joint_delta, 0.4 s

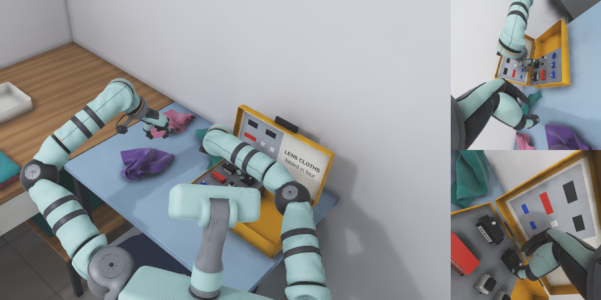R joints 134 17 -91 52 120 -127 123, 664 18 893, -11 -29 -95, 90 -44 3, 30, tips 13 18 104, 18 60 105, 3 61 105. L joints 124 90 -69 90 145 -90 -10, 599 286 1022, 23 11 -97, -41 91 0, 16, tips 12 -20 104, 13 -59 105, 6 -37 62. Torso joints 67. Base. Camera -405 -141 1910, 74 16 -65, 26 -96 6

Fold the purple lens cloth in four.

R539583520622539486514501t500499500i500500500m500500500 L501499500500499500501499t500500500i500500500m500500500 B500500500
